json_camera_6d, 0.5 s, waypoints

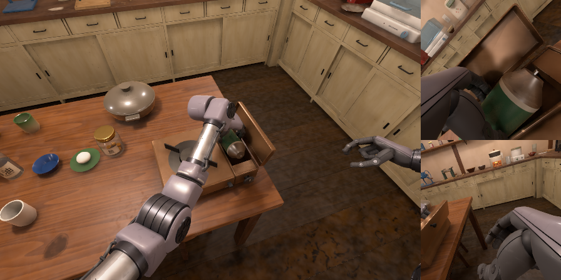R 442 54 639, -75 40 52, 1 -78 63, 35, tips 15 22 124, 23 72 125, 5 72 125, -11 40 66, -27 38 59. L 73 -8 775, -5 52 85, -93 28 -22, 59, tips 15 -10 125, 24 -85 125, 5 -83 125, -12 -43 55, -28 -40 51. Base. Head 14 52. Camera 1406, 0 -62 -78
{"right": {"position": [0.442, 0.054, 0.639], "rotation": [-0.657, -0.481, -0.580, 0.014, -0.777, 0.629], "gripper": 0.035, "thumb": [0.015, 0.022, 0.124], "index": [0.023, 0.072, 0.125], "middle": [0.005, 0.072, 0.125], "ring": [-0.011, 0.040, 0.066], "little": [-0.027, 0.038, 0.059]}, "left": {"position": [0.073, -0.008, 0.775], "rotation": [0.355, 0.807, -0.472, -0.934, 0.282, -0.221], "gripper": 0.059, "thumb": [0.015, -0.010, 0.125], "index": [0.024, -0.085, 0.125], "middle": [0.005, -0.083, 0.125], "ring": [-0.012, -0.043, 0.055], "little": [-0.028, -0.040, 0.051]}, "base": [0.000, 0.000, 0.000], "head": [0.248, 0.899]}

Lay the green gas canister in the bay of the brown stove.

{"right": {"position": [0.443, 0.054, 0.639], "rotation": [-0.657, -0.481, -0.580, 0.014, -0.777, 0.629], "gripper": 0.036, "thumb": [0.015, 0.022, 0.124], "index": [0.023, 0.073, 0.125], "middle": [0.005, 0.071, 0.125], "ring": [-0.011, 0.040, 0.066], "little": [-0.027, 0.038, 0.060]}, "left": {"position": [0.072, -0.007, 0.777], "rotation": [0.355, 0.807, -0.472, -0.934, 0.282, -0.220], "gripper": 0.061, "thumb": [0.015, -0.009, 0.125], "index": [0.024, -0.086, 0.125], "middle": [0.005, -0.084, 0.125], "ring": [-0.012, -0.043, 0.055], "little": [-0.028, -0.040, 0.051]}, "base": [0.000, 0.000, 0.000], "head": [0.250, 0.899]}
